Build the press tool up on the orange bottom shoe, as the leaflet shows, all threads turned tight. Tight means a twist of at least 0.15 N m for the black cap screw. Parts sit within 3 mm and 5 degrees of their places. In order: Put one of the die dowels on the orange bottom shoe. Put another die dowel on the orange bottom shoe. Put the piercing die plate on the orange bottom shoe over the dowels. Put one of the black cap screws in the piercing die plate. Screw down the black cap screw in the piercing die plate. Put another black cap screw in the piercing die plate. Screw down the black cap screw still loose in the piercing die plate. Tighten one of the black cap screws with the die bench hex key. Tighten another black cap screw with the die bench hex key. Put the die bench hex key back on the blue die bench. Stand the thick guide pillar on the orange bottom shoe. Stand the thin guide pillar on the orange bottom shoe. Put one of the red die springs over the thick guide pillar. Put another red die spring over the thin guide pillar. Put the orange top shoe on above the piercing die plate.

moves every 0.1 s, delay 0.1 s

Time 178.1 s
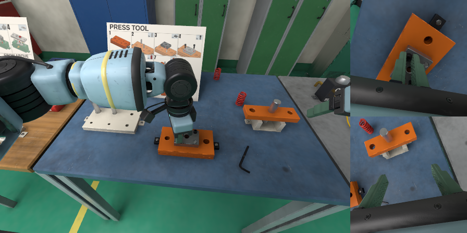C546 R596565313514584553596501473080e641550237 L504601321501600500489500599011e428541306 E507546

L500500500500554501500
L500500500501554501500
L500500500501554500500e499500500
L500500500500554500500
L500500500500554500500
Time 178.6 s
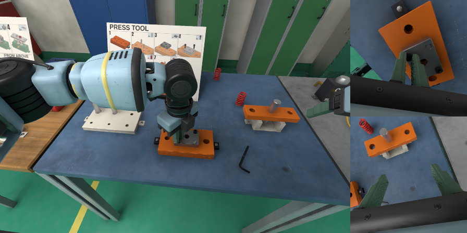C546 R596565313514584553596501473080e641550237 L504601321500600500578500562011e428541306 E507546

L500500500500554500500e500499500
L500500500501553500500
L500500500501554500500
L500500500500554500500e500500500
L500500500500550500500
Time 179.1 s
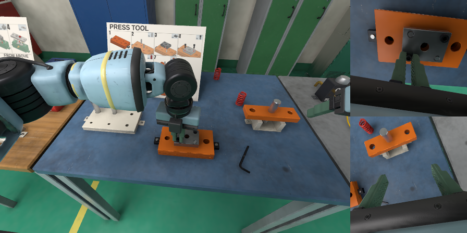C546 R596564313514584553596501473080e641550238 L504601321500600500597500477011e428542306 E507546

L500500500500531500500
L500500500500512500500
hold
hold
L500500500500500500510
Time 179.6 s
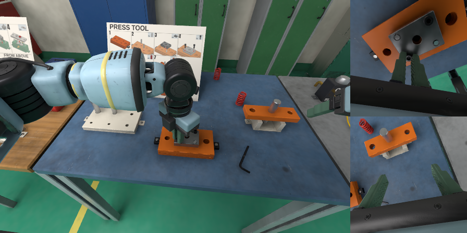C546 R596564313514584553596501473080e641550238 L504601321501600500568500427011e428542306 E507546

hold
hold
hold
L500500500500496500500
L500500500500477500500
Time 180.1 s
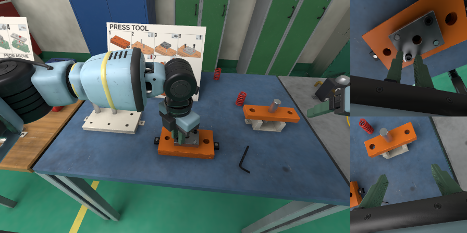C546 R596564313514584553596501473080e641550238 L504601321501600500568500427021e428542306 E507546

L500500500500458500500e501498500
L500500500500448500500
L500500500500446500500
L500501499499446500500e500499500
L500500500499446500500
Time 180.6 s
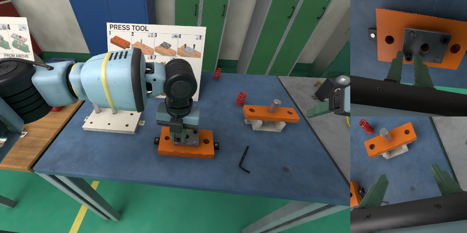C546 R596565313514584553596501473080e641550238 L504601321500600500600500491021e428542306 E507546

L500499500500446500500
L500500500500446500500e500498500
L500500500500446500500
L500500500500447500500
L500500500500447499500e500499500
